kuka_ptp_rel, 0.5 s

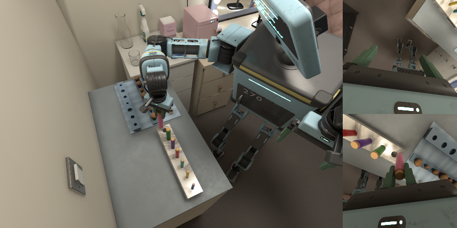R joints 110 58 -74 111 92 -102 33, 464 -302 158, 0 0 -100, 33 -94 0, 22. L joints 147 43 -83 114 125 -106 77, 362 180 344, 0 0 -100, 0 -100 0, 110. Torso joints 431. Base. Camera 758 58 818, -41 -40 -82, -69 73 -1

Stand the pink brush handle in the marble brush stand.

R: PTP_REL {A1 -0.36, A2 -1.99, A3 -0.03, A4 1.22, A5 -0.18, A6 0.18, A7 3.14}
R: GRIP(0.3)
L: PTP_REL {A1 0.05, A2 0.02, A3 0.03, A4 -0.08, A5 0.01, A6 -0.07, A7 -0.06}
